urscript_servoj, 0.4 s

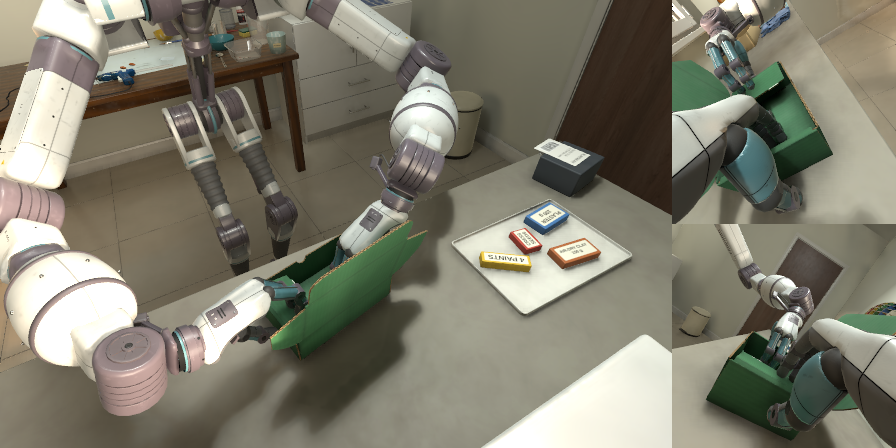R joints 66 41 -41 74 124 -76 -85, 734 -190 851, -1 57 -82, -3 82 57, 43, tips 21 19 153, 30 81 155, 6 85 154. L joints 79 34 -66 92 84 -60 -40, 705 9 801, 1 -3 -100, -10 99 -3, 73, tips 21 -11 153, 30 -105 155, 6 -104 154. Torso joints 456. Base. Camera 1101 -300 1420, -61 39 -69, 58 82 -5
servoj([1.1534, 0.7188, -0.7112, 1.2875, 2.1689, -1.3225, -1.4911]) # right
rq_move(162) # right
set_thumb([0.021, 0.019, 0.153]) # right
set_index([0.030, 0.081, 0.155]) # right
set_middle([0.006, 0.085, 0.154]) # right
servoj([1.3820, 0.5999, -1.1602, 1.6002, 1.4640, -1.0449, -0.6941]) # left
rq_move(99) # left
set_thumb([0.021, -0.011, 0.153]) # left
set_index([0.030, -0.105, 0.155]) # left
set_middle([0.006, -0.104, 0.154]) # left
set_torso([0.456])
set_base([0.000, 0.000, 0.0000])

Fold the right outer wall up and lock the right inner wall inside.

servoj([1.2550, 0.7544, -0.8559, 1.3922, 1.9151, -1.2661, -1.3058]) # right
rq_move(193) # right
set_thumb([0.022, 0.030, 0.153]) # right
set_index([0.030, 0.076, 0.154]) # right
set_middle([0.006, 0.080, 0.154]) # right
servoj([1.3882, 0.5937, -1.1718, 1.5910, 1.4519, -1.0581, -0.6879]) # left
rq_move(100) # left
set_thumb([0.021, -0.012, 0.153]) # left
set_index([0.029, -0.100, 0.155]) # left
set_middle([0.007, -0.107, 0.156]) # left
set_torso([0.454])
set_base([0.000, 0.000, -0.0003])
